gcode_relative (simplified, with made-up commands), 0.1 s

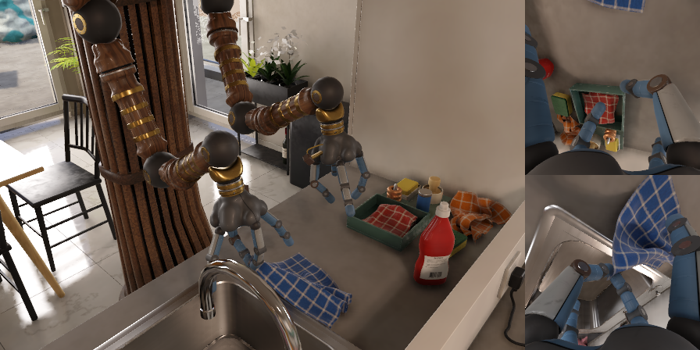R 693 -357 1001, 29 -3 -96, 93 -23 29, 0, tips 0 -10 176, 116 0 177, -2 8 175, -115 0 177. L 756 -36 1047, 23 -2 -97, -78 -60 -17, 43, tips 0 31 179, 144 0 160, 0 -31 179, -144 0 160. Base. Camera 1223 -991 1686, -54 69 -48, 80 60 -3

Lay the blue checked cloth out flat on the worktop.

T1 G91 G1 X-5.4 Y-2.9 Z-3.9 A-0.1 B0.3 C0.8 S0.0
T2 G91 G1 X3.0 Y-6.5 Z-1.4 A0.5 B0.8 C-3.7 S43.4
